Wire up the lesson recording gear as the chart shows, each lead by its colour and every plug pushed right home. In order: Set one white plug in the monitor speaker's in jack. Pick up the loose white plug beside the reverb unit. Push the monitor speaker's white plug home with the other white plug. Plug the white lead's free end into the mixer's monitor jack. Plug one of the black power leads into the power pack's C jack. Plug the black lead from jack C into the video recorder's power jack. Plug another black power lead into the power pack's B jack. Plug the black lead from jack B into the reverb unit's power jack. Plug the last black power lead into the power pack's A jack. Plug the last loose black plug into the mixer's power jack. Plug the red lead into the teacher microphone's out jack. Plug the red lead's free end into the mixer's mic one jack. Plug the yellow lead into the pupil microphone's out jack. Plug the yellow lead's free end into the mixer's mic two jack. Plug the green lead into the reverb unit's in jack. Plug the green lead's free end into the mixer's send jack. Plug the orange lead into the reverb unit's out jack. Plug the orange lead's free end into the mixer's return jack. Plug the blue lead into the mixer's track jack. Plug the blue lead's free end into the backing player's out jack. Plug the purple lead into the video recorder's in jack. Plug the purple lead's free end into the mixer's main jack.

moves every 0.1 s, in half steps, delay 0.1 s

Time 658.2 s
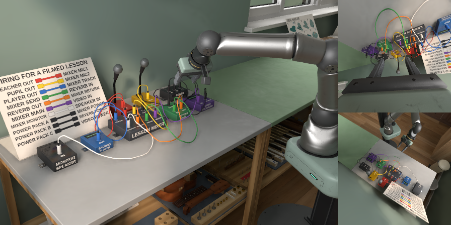C526 R516608539474577559408499461060e620567490

hold
hold
hold
hold
hold
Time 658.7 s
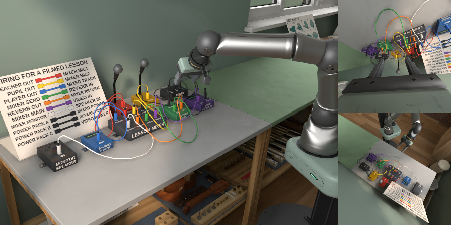C526 R516608539474577559408499461060e620567490

hold
hold
hold
hold
hold
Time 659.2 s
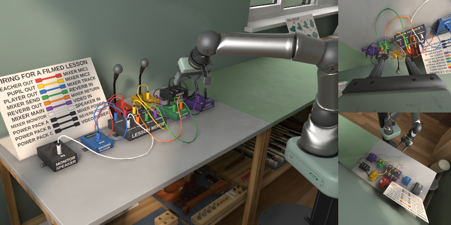C526 R516608539474577559408499461060e620567490

done
